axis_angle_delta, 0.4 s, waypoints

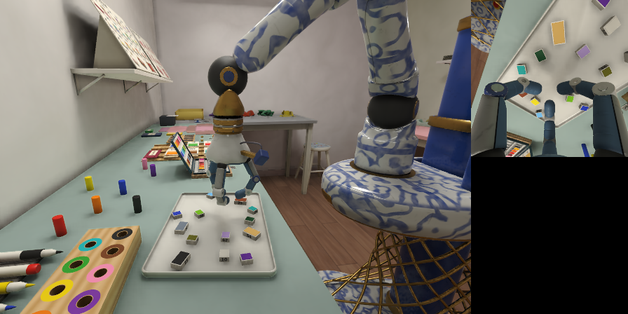R 500 146 48, 1 0 -100, 98 18 0, 27, tips 0 -22 133, 19 11 133, -19 11 133. Base. Camera 503 592 277, -4 -96 -29, -100 4 0

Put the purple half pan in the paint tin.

position: -3.3 13.2 -1.8; rotation: -0.13 0.11 -0.99 0.4; gripper: 2.7; thumb: 0.0 0.0 0.0; index: 0.0 0.0 0.0; middle: 0.0 0.0 -0.1
base: 0.0 0.0 0.0
